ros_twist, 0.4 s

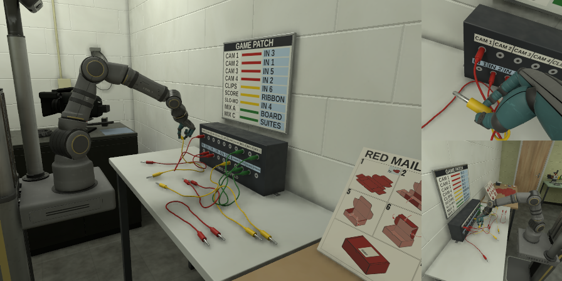R 532 92 162, -12 48 -87, 95 -19 -24, 7, tips 14 22 104, 14 45 105, 6 38 53. Base. Camera -21 -1065 459, 50 83 -24, 86 -51 1

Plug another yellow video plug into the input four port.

twist: {linear: {x: 0.037, y: -0.063, z: -0.006}, angular: {x: 0.05, y: -0.04, z: -0.82}}
gripper: {position: 0.000}
thumb: {thumb_x: 0.000, thumb_y: 0.000, thumb_z: 0.000}
index: {index_x: 0.000, index_y: 0.000, index_z: 0.000}
middle: {middle_x: 0.000, middle_y: 0.000, middle_z: 0.000}
cmd_vel: {linear: {x: 0.000, y: 0.000}, angular: {z: 0.000}}
